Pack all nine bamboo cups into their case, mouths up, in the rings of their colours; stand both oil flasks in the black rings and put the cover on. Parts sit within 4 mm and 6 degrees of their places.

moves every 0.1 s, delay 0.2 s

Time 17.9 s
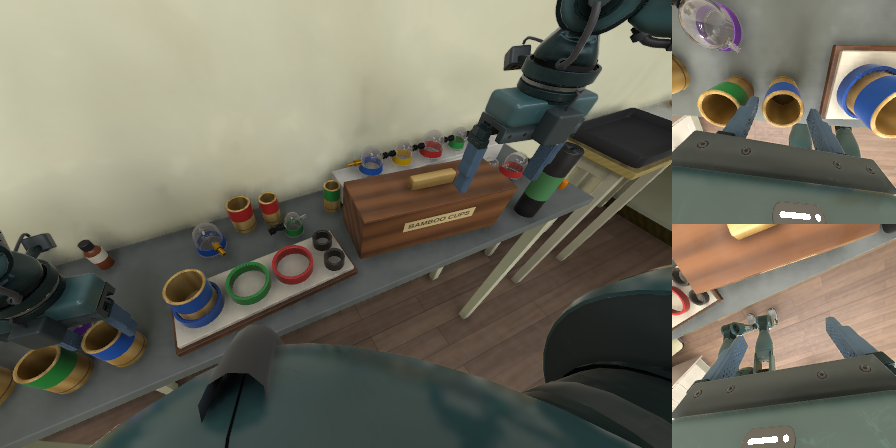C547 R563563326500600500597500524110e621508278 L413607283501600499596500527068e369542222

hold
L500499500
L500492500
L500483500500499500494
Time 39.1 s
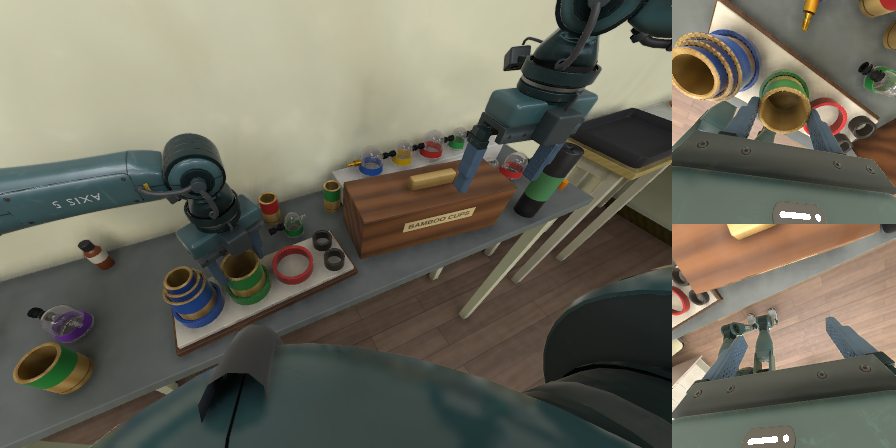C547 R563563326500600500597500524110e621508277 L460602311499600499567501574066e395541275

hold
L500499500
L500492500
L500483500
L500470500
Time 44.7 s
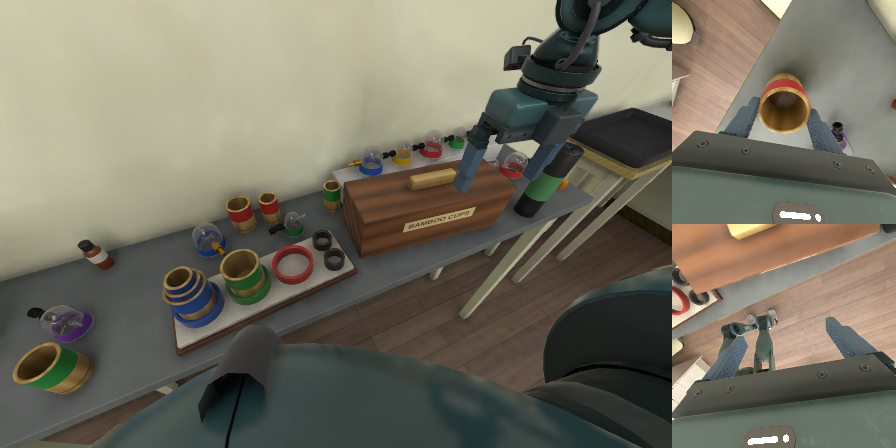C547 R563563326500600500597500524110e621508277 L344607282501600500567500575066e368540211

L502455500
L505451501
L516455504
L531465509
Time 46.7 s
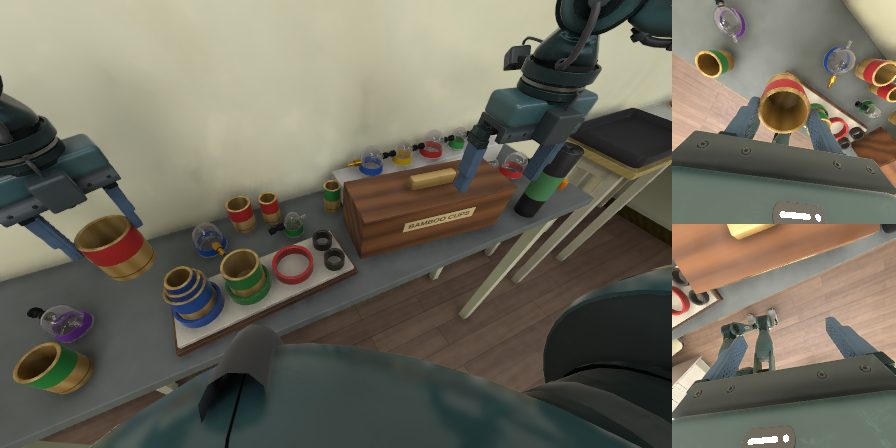C547 R563563326500600500597500524110e621508277 L425573306500600499567501575066e375530248

L552498515e530490538
L551498516
L552498516
L552500516
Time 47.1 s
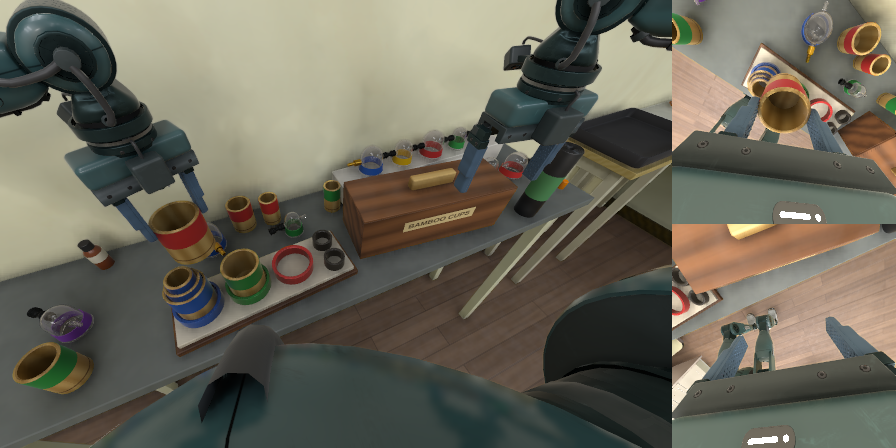C547 R563563326500600500597500524110e621508277 L447572312500600499567501575066e387527265

L551504515
L550508515
L543517513
L529529509
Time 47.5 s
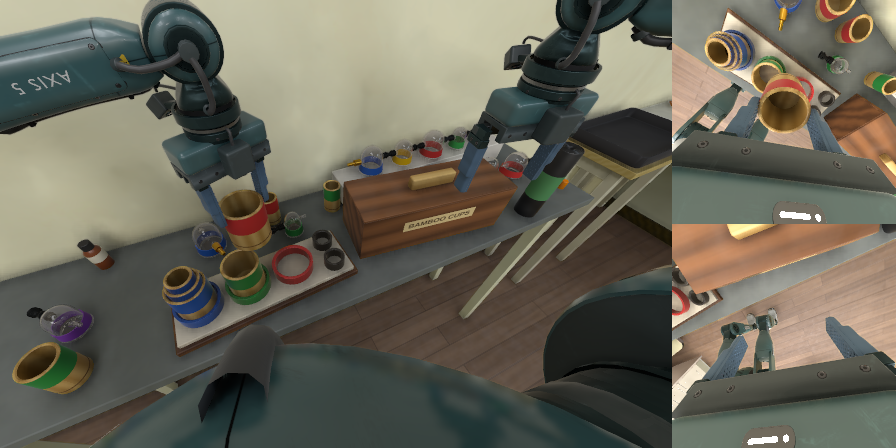C547 R563563326500600500597500524110e621508277 L470573319500600499567501575066e403525279

L515536504
L505537502
L501531500
L500523500
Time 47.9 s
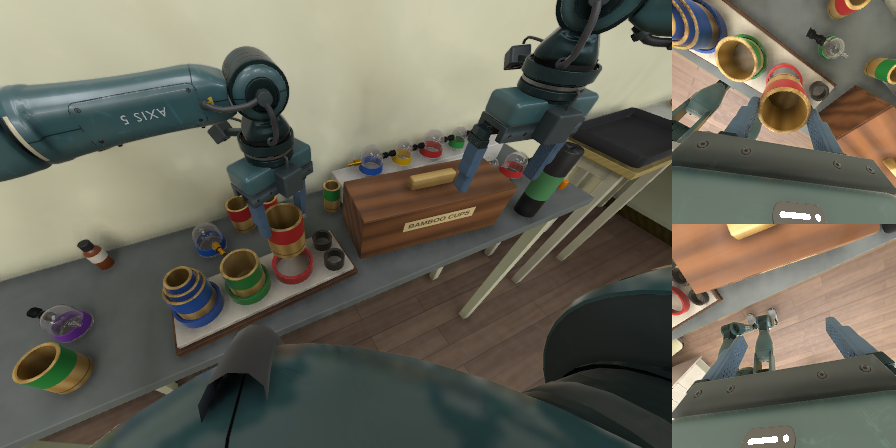C547 R563563326500600500597500524110e621508277 L481585322500600499567501575066e414530286

L499513500
hold
hold
hold
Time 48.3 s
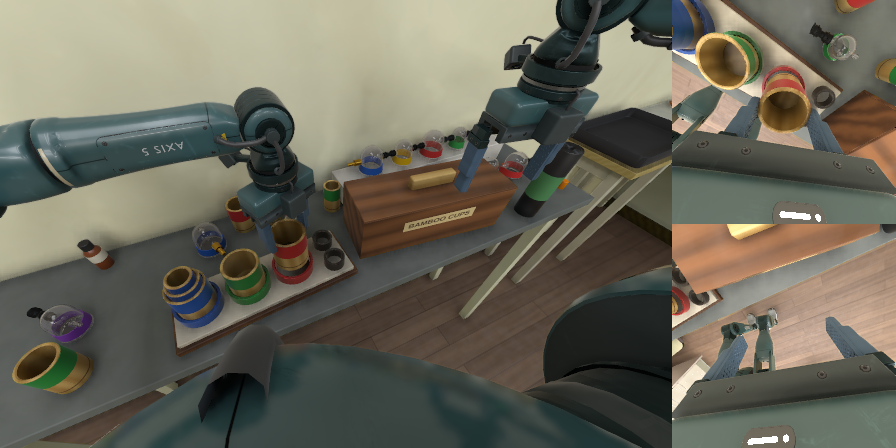C547 R563563326500600500597500524110e621508277 L481594322500600499567501575066e414536287

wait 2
L500504499
L500510499
L500515500
L500516500
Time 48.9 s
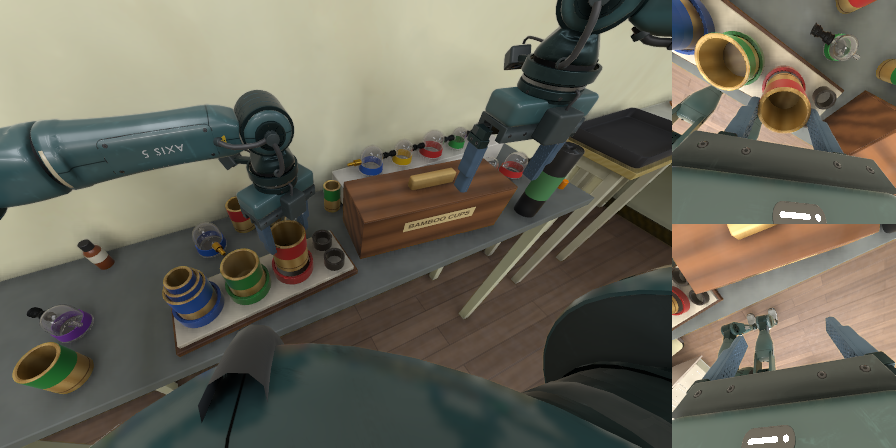C547 R563563326500600500597500524110e621508277 L481595322500600499567501575066e414536287

L500514500
L500511500
hold
L501502500
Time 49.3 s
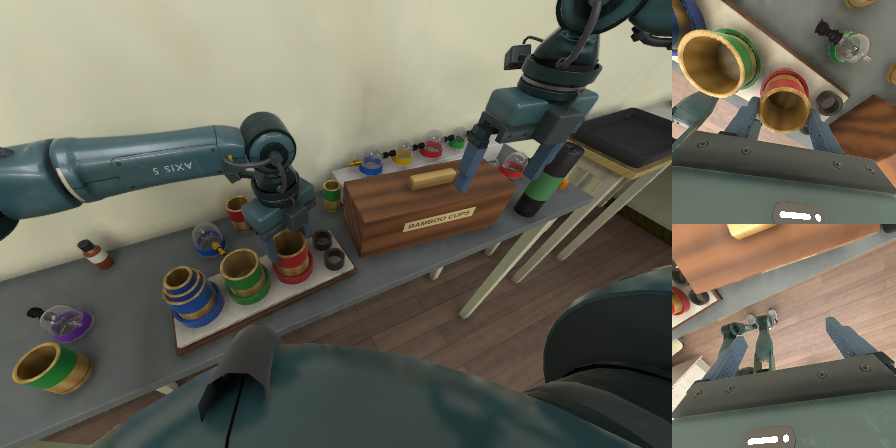C547 R563563326500600500597500524110e621508277 L481601322500600499567501575066e414539287

hold
hold
L500500500500500500510
L500500500500500500508
hold
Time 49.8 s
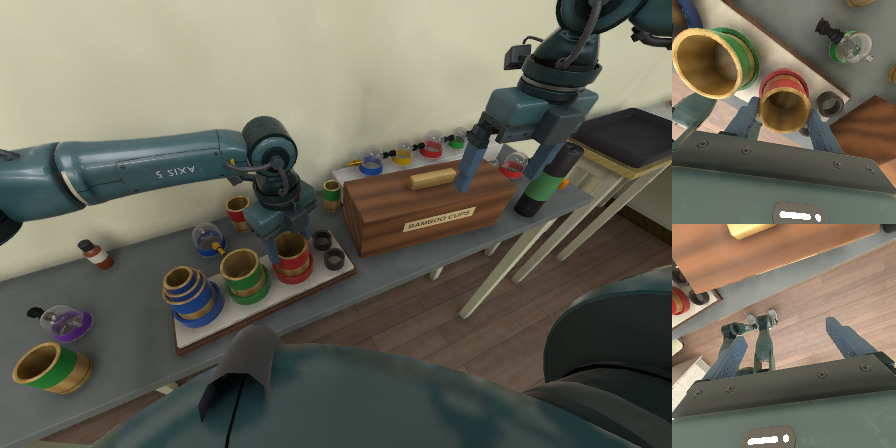C547 R563563326500600500597500524110e621508277 L481602322500600499567501575066e415540287

hold
L500499500
L499492500
L499483500
L500469500
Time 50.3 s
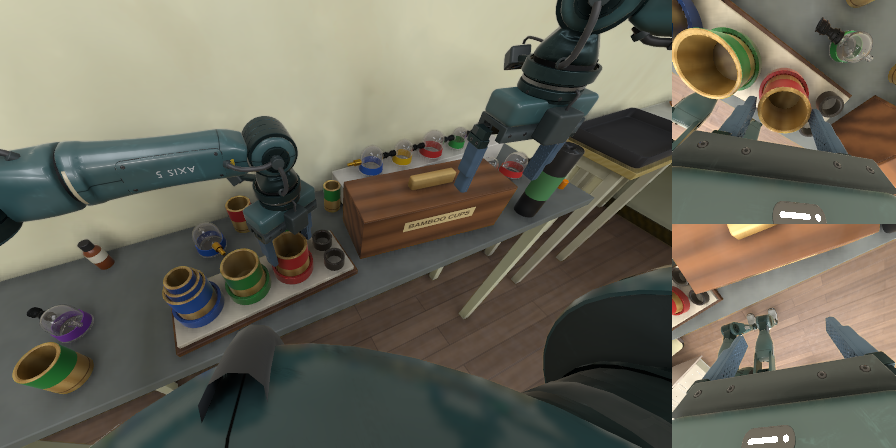C547 R563563326500600500597500524110e621508277 L481602322500600499567501575074e415540287

L498459499500500500460
L486460493
L472469485e473480484
L460480478
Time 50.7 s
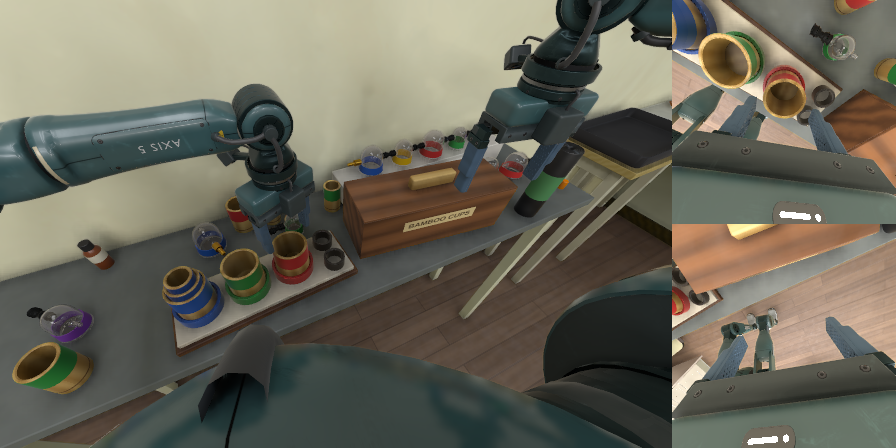C547 R563563326500600500597500524110e621508277 L480590322500600499567500575070e414534287

L453488474
L451495473
L450498473
L450499473
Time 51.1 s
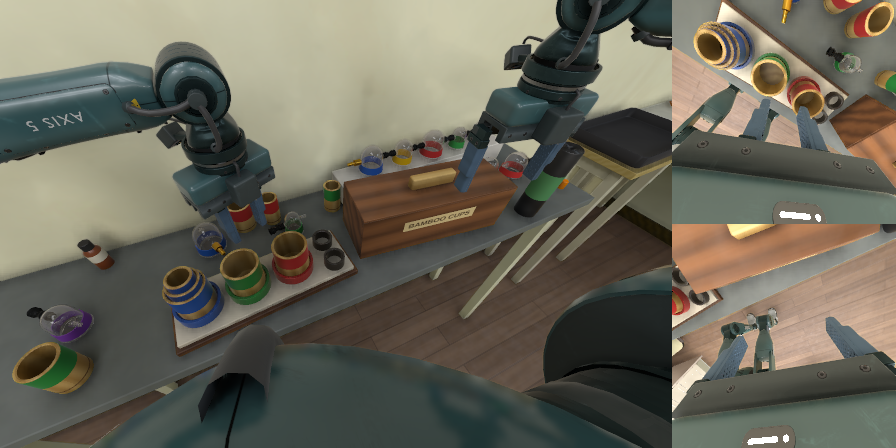C547 R563563326500600500597500524110e621508277 L465580314500600500567500575034e399528277

L450500472
L450501472
L450501473
L450500473500500501500e477503447
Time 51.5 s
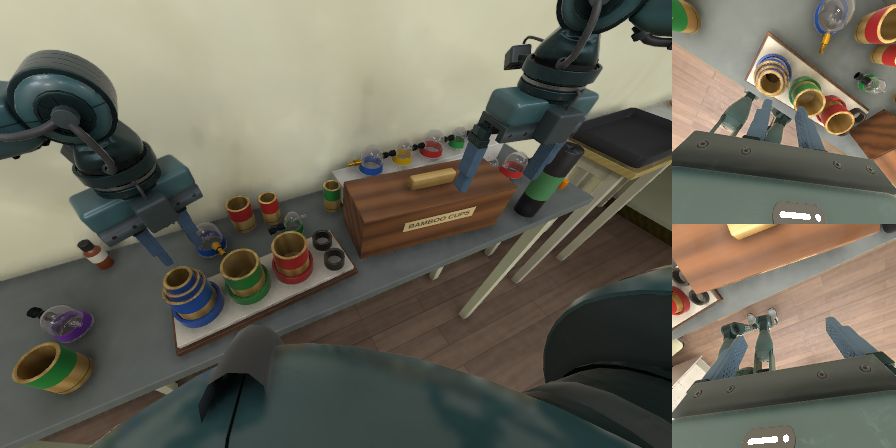C547 R563563326500600500597500524110e621508277 L444579302501600500567500575034e382530259

L450500473e480503443
L450500473e485504442
L450500473
L450500473
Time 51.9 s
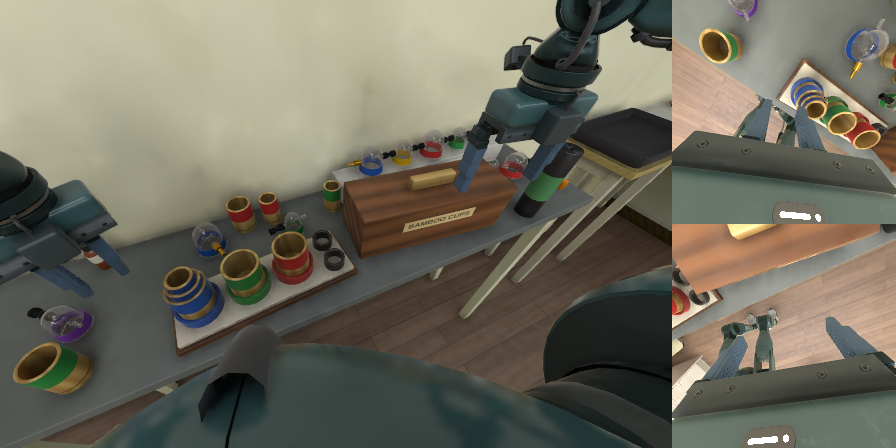C547 R563563326500600500597500524110e621508277 L422580290500600500567500575034e371533235

L450500472
L450500472
L451500473
L451500473
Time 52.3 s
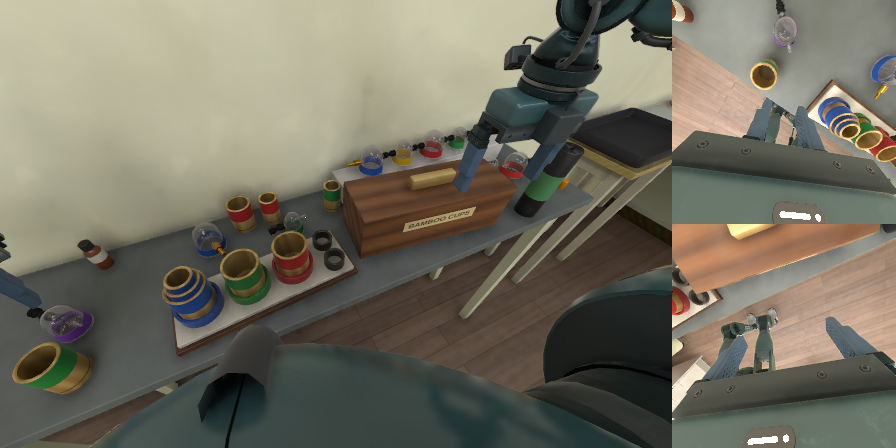C547 R563563326500600500597500524110e621508277 L401579279501600500567500574034e368536211

L450500473
L450501473499499500500
L451503473
L451505473e510504479
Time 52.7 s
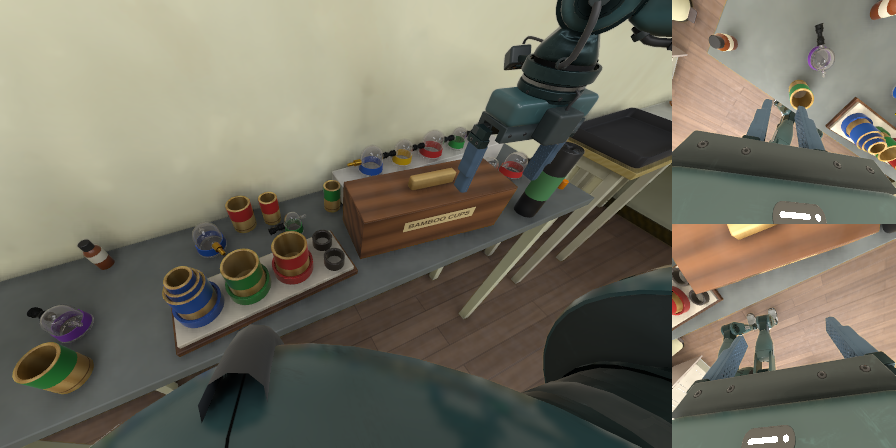C547 R563563326500600500597500524110e621508277 L379579267501600500567499575034e372538193

L452509474e508505483
L460519479e506504488
L470528484
L484535491
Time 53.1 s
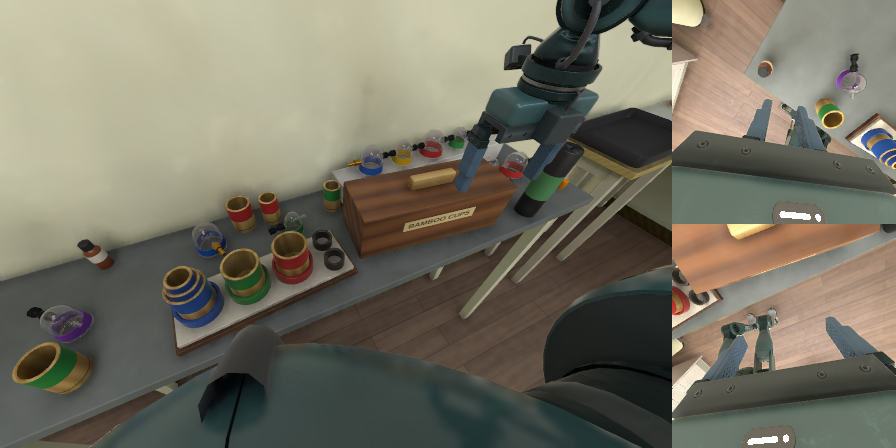C547 R563563326500600500597500524110e621508277 L358582255501600500566499575034e375540183

L495537498
L500529501
L500519501
L500509500
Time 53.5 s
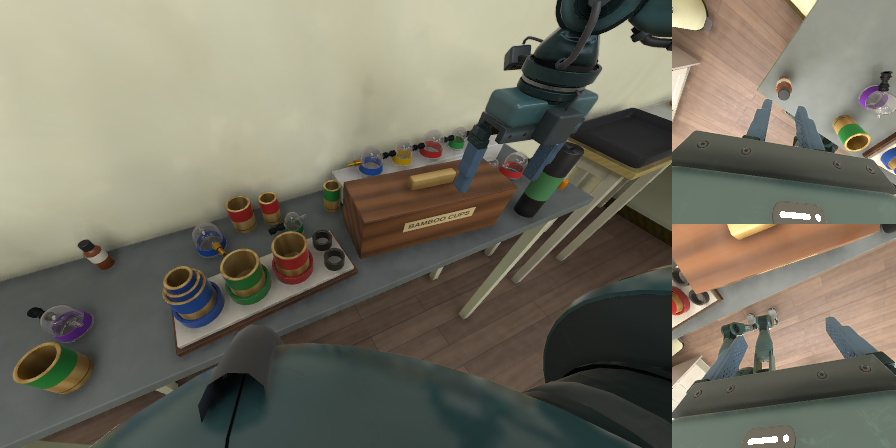C547 R563563326500600500597500524110e621508277 L350596251501600500566500575034e377540181

hold
hold
hold
hold
L501507500
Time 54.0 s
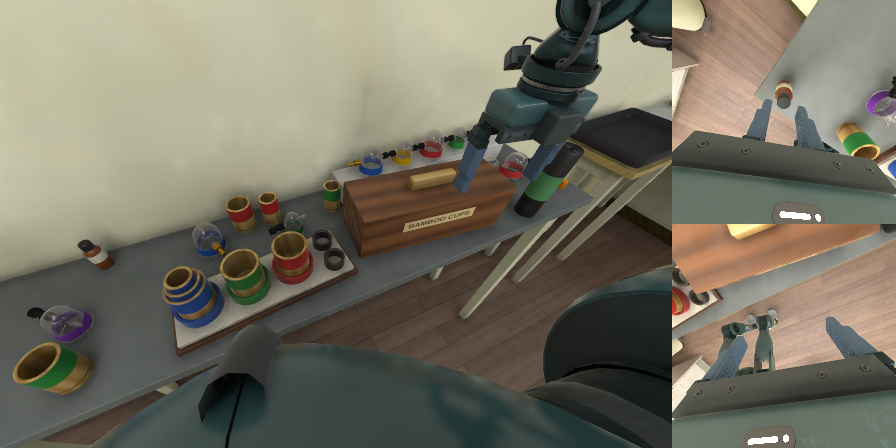C547 R563563326500600500597500524110e621508277 L350601251501600500566500575034e377540181

L501514500
L500517500
L499514500
L500509500
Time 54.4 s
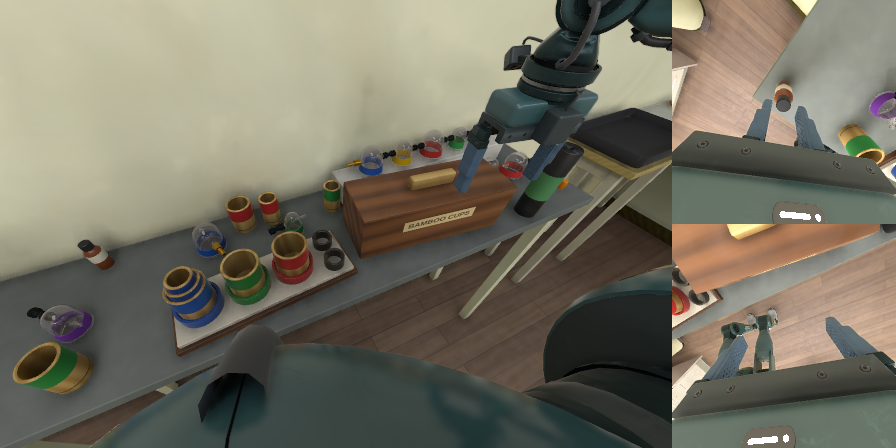C547 R563563326500600500597500524110e621508277 L350605251501600500566500575034e376539181

hold
hold
L500499500500500500480
hold
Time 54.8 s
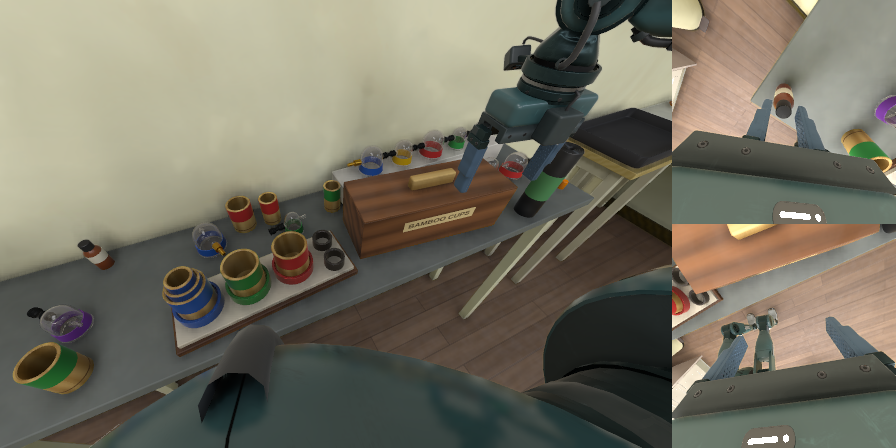C547 R563563326500600500597500524110e621508277 L350608251501600500566500575034e376539182

hold
hold
L500499500
L500493500500500500493
